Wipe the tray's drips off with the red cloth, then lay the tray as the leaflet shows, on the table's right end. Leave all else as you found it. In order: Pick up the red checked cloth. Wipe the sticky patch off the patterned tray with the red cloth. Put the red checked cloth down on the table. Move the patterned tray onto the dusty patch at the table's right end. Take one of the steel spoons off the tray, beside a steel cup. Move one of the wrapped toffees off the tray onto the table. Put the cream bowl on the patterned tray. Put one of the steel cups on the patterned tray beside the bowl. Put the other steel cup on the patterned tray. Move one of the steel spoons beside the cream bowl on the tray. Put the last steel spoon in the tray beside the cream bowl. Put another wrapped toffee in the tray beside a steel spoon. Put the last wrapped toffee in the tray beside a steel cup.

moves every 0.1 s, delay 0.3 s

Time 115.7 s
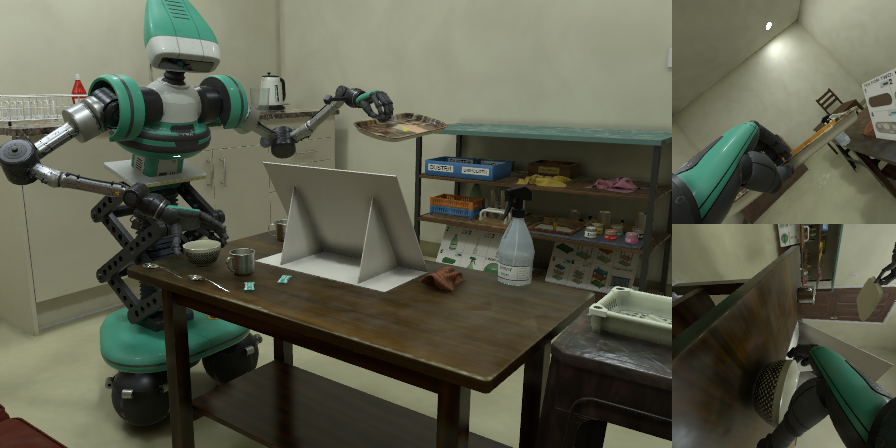C513 R409608654551567446572500569096t515479618i521615619m504615620r488616616l471613596e287553671 L535530769543572446462569562000t517459622i522444625m504447626r487448620l473449608e447557849

R500500500
Rt500504502m500495503r500495503l500495504
Rt500507503i500495503m500495503r500495503l500495504
Rm500495502r500495503
Ri500495502m500494501r500495502l500495503
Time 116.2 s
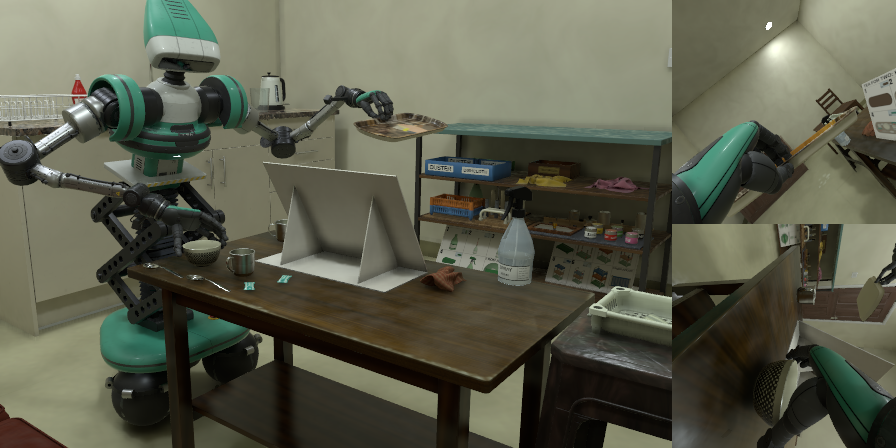C513 R409608654551567446572500569096t515482620i521611621m504611623r488612619l472609599e288553671 L535530769543572446462569562000t517459622i522444625m504447626r487448620l473449608e447557849

Rt500504502i500494502m500495500r500494501l500496502
Rm500495500r500495500
Rt500499500i500499501m500495500r500496500l500500501 Lt500478490i498519491m500506496
Rt500503501i500497501m500499500r500495500
Rt500514503i499491502m500498500r500495500l500496502 Li499520490
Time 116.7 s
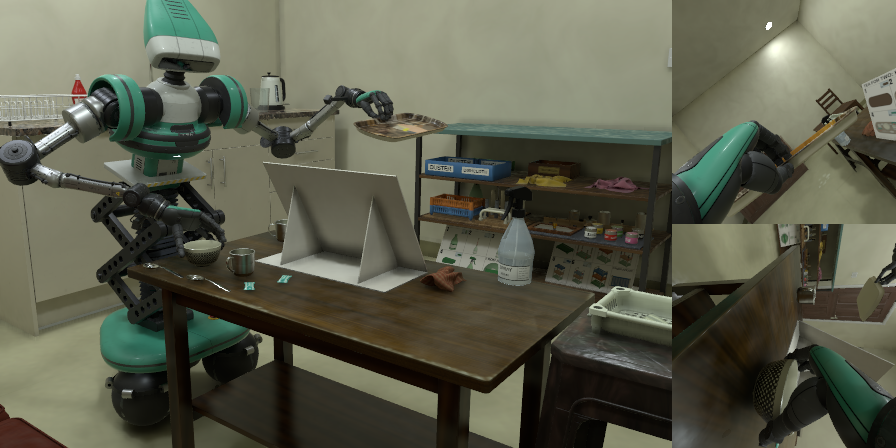C513 R409608654551567446572500569096t515488623i521604625m504603625r488604622l472602603e288553671 L535530769543572446462569562000t517459622i522444625m504447626r487448620l473449608e447557849

Rt500526505i499486503m500495501l500495503 Li501523488m501505497
Rt501535505i499484503m500492501r500498500
Rt501532504 Li500522489m501505498
Ri499484502 Li498519491
Rt501530503
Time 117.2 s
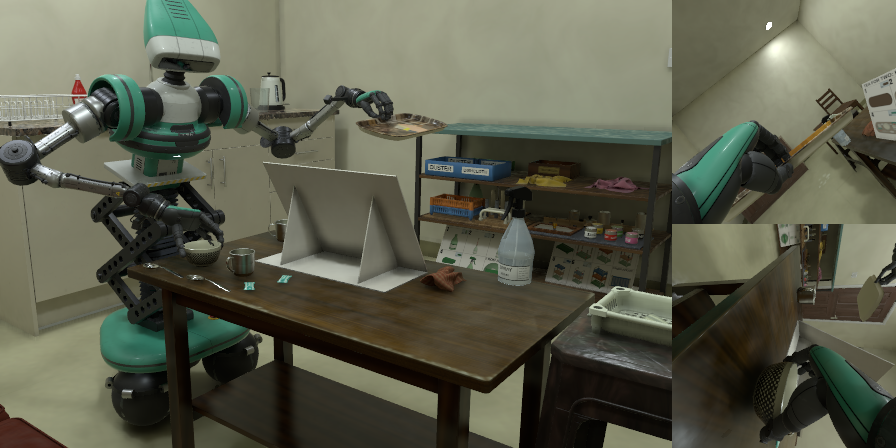C513 R409608654552567446572500569094t515491624i521601626m504599625r488597622l472597606e288553671 L535530769543572446462569562000t516459623i521445625m503448625r488449619l473449608e447557849

Rr500499500
Lt499477489i496515493m501506496
Li495513494r501506497
R500498500
R500495500 Li496515492
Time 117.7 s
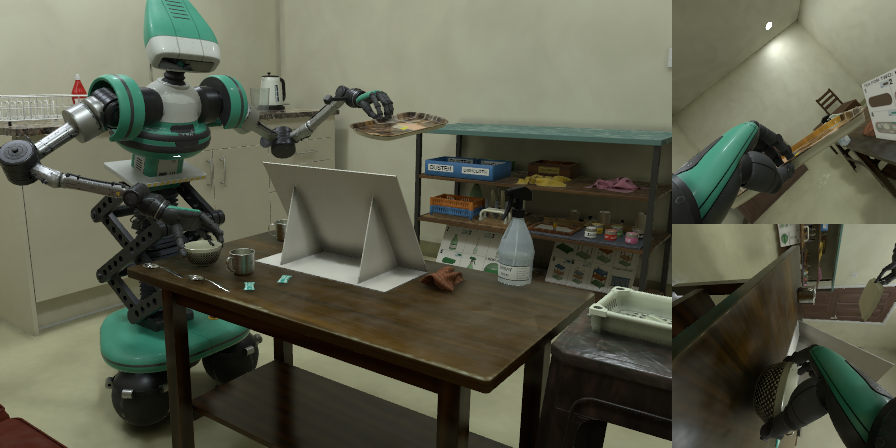C513 R409608654552567446572500569092t515493624i521601626m504599626r488597622l472597606e288553671 L535530769543572446462569562000t517460623i525446625m504447626r487447620l473449608e447557849

R499490498500501500500 Li497519491m500507497r501504498
R498486494500502500500e497496500
R497481487500504500500e497495500
R497476481500506500500e497493499
R495474474500507500500e496490498
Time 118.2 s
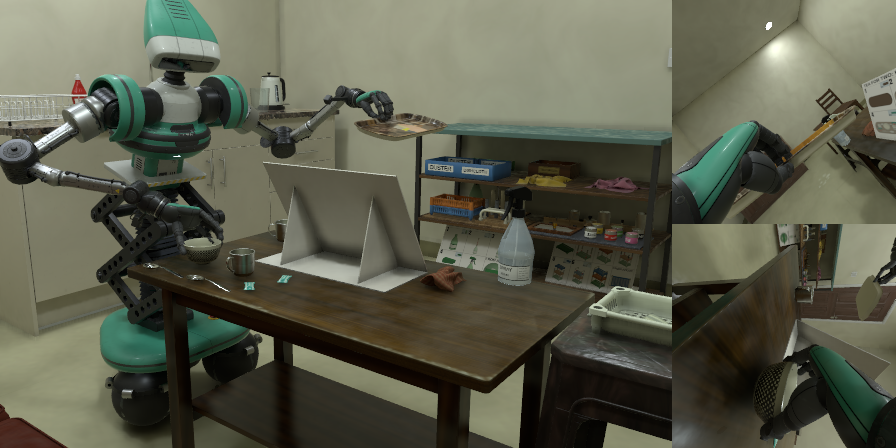C513 R409606654551567446573500569092t515493624i521601626m504599626r488597622l472597606e287552671 L535530769543572446462569562000t517458622i523444625m504448625r488448619l473449608e447557849

R492473467500509500500e496489498
R487476462500509500500e494487498
R483479459500507500500e493486499
R478484458499504500500e492488502
R474487458t499528503r500499500e491492506
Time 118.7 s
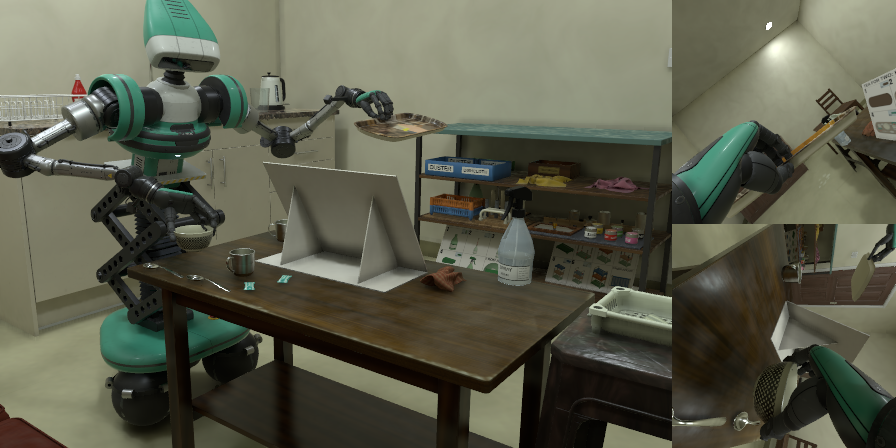C513 R406594641544567441580499559092t515493624i521601626m504599626r488597622l472597606e285548670 L535530769543572446463569562000t517458622i523444625m504448625r488448619l473449608e447557849

R468493459500499501500e492503511
R465496461500497501500e494512514
R463497465500495500500e496516514
R461499471500493500500e497514512
R464499478500492500500
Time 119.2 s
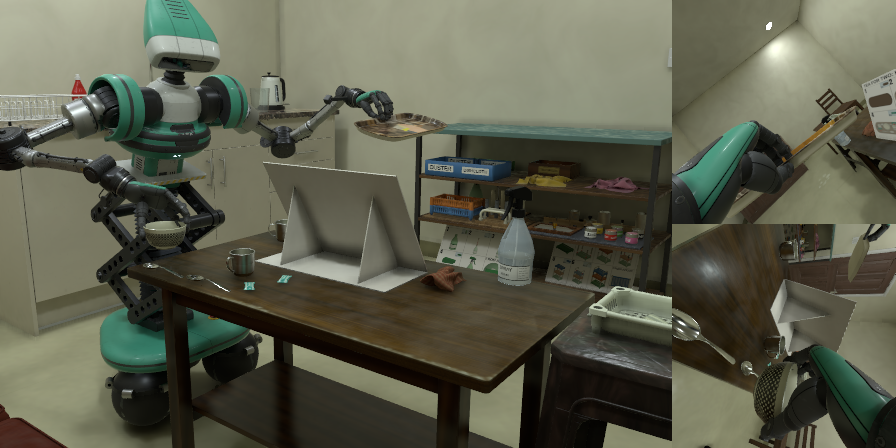C513 R393587620542568439582500557092t514493624i522601626m504599626r487596622l472597606e281544672 L535530769543572446463569562000t517458622i523444625m504448625r488448619l473449608e447557849

R469499485499493500500
R475499491499494501500
R481500496500495501500
R489500499t501528503 Lt499478490i497520490m501505497
hold
